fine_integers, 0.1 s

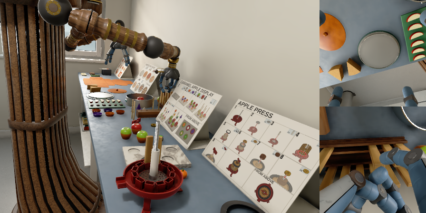R 617 340 140, -6 14 -99, 42 90 10, 0, tips 0 34 120, 30 0 179, 0 30 179, 18 0 147. L 217 602 286, 0 0 -100, 71 -71 0, 195, tips 0 110 179, 110 0 179, 0 -110 179, -110 0 179. Base. Camera 495 -1229 479, 5 96 -28, 100 -2 9
61749,34050,14043,-6479,-29818,-1845,0,0,3444,12037,2983,35,17888,7,3022,17915,1798,24,14744,21656,60160,28631,29009,11993,49,19540,0,10975,17883,10984,0,17878,-2,-10982,17880,-10981,0,17880,0,0,0

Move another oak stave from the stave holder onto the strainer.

61750,34043,12729,-6480,-29840,-1899,0,0,3430,12164,2994,34,17885,8,2993,17902,1844,20,14631,21651,60143,28637,29008,11994,39,19540,0,10975,17883,10984,0,17878,-2,-10982,17879,-10981,0,17880,-1,-12,-1
